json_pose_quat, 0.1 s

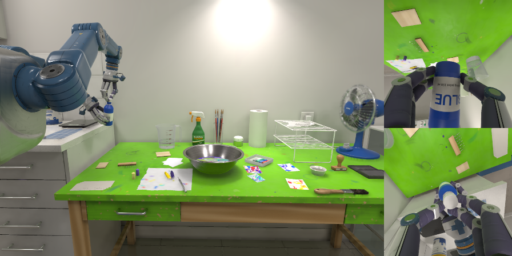R 687 -113 331, 2 18 -98, -95 30 4, 10, tips 0 -13 144, 12 22 146, -12 6 144. L 698 -92 217, 9 -68 -73, 99 0 12, 39, tips 0 27 145, 12 -29 146, -12 -28 147. Camera -501 -579 419, 98 3 -20, 3 -100 0
{"right": {"position": [0.687, -0.113, 0.331], "rotation": [0.063, -0.589, 0.803, 0.068], "gripper": 0.010, "thumb": [0.000, -0.013, 0.144], "index": [0.012, 0.022, 0.146], "middle": [-0.012, 0.006, 0.144]}, "left": {"position": [0.698, -0.092, 0.217], "rotation": [0.296, 0.673, 0.642, -0.216], "gripper": 0.039, "thumb": [0.000, 0.027, 0.145], "index": [0.012, -0.029, 0.146], "middle": [-0.012, -0.028, 0.147]}}

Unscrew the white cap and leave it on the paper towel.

{"right": {"position": [0.686, -0.113, 0.331], "rotation": [0.063, -0.590, 0.802, 0.068], "gripper": 0.000, "thumb": [0.000, 0.012, 0.131], "index": [0.012, -0.017, 0.124], "middle": [-0.012, 0.009, 0.145]}, "left": {"position": [0.697, -0.092, 0.216], "rotation": [0.294, 0.673, 0.643, -0.218], "gripper": 0.024, "thumb": [0.000, -0.005, 0.130], "index": [0.012, -0.001, 0.136], "middle": [-0.012, 0.000, 0.136]}}
